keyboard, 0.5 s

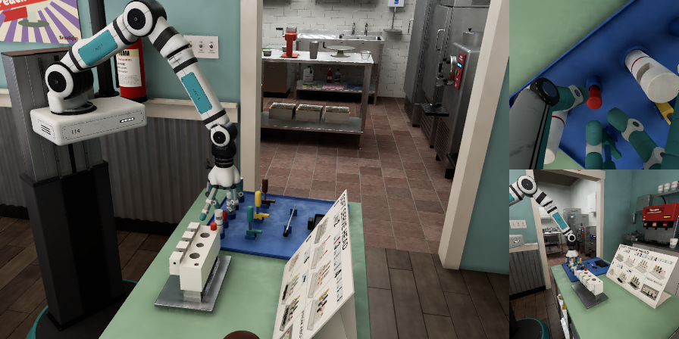R -90 675 1275, 0 100 0, 97 0 -24, 29, tips 0 -23 146, 113 -37 129, 13 18 147, -13 18 147, -112 -36 130. Camera 756, 0 39 92, 100 -1 0

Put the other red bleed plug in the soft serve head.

> f17 x1
